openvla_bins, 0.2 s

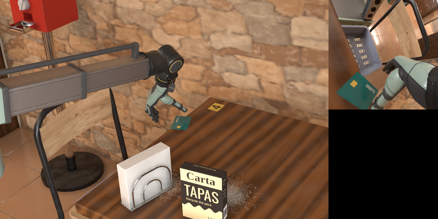R 14 16 1746, 48 63 61, -88 28 40, 94, tips 15 -13 123, 21 96 126, 4 95 125, -13 96 122. Camera 867, -7 -87 -48

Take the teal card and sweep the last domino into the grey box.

132 130 127 119 124 106 202 128 133 128 128 122 127 128 122 128 128 122 128
